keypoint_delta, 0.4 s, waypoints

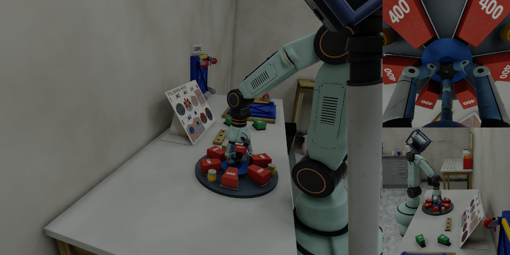R 180 442 779, 1 100 -1, -93 1 37, 28, tips 0 -21 147, 20 11 146, -18 12 146. Base. Camera 499, 0 36 93, 100 0 0

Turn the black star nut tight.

R500499501465501486533500514t500520491i476488487m522485487 B500500500
